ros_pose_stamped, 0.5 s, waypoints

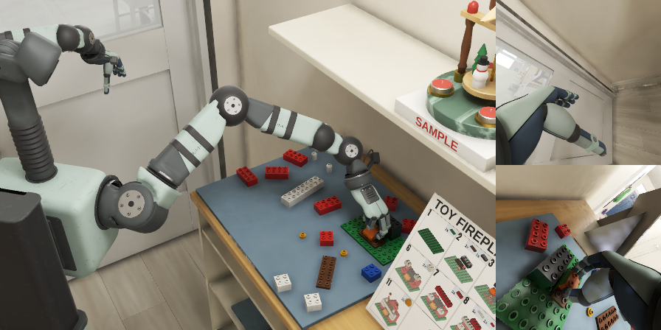R 281 -703 50, 0 0 -100, -69 -72 0, 27, tips 13 19 104, 21 58 105, 5 59 105, -9 36 46. L 516 59 234, 0 0 -100, -100 0 0, 81, tips 13 10 103, 18 -89 104, 3 -89 105, -11 -90 102. Base. Camera -806 -761 1063, 75 25 -61, 28 -96 -5
right_pose: {position: {x: 0.2814, y: -0.7027, z: 0.0504}, orientation: {x: 0.928, y: -0.372, z: 0.001, w: 0.001}}
right_gripper: {position: 0.0266}
right_thumb: {thumb_x: 0.0135, thumb_y: 0.0193, thumb_z: 0.1045}
right_index: {index_x: 0.0205, index_y: 0.0584, index_z: 0.1054}
right_middle: {middle_x: 0.0053, middle_y: 0.0587, middle_z: 0.1051}
right_ring: {ring_x: -0.0091, ring_y: 0.0359, ring_z: 0.0464}
left_pose: {position: {x: 0.5160, y: 0.0593, z: 0.2341}, orientation: {x: 0.707, y: -0.707, z: -0.001, w: 0.000}}
left_gripper: {position: 0.0806}
left_thumb: {thumb_x: 0.0126, thumb_y: 0.0103, thumb_z: 0.1033}
left_index: {index_x: 0.0178, index_y: -0.0890, index_z: 0.1043}
left_middle: {middle_x: 0.0034, middle_y: -0.0895, middle_z: 0.1053}
left_ring: {ring_x: -0.0106, ring_y: -0.0901, ring_z: 0.1021}
base: {forward: 0.0000, left: 0.0000, turn_left: 0.000}

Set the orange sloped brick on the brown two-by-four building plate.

right_pose: {position: {x: 0.2790, y: -0.7029, z: 0.0442}, orientation: {x: 0.928, y: -0.373, z: 0.002, w: -0.001}}
right_gripper: {position: 0.0116}
right_thumb: {thumb_x: 0.0156, thumb_y: 0.0364, thumb_z: 0.1004}
right_index: {index_x: 0.0191, index_y: 0.0494, index_z: 0.1031}
right_middle: {middle_x: 0.0048, middle_y: 0.0509, middle_z: 0.1028}
right_ring: {ring_x: -0.0086, ring_y: 0.0354, ring_z: 0.0467}
left_pose: {position: {x: 0.5159, y: 0.0591, z: 0.2340}, orientation: {x: 0.707, y: -0.707, z: -0.002, w: 0.000}}
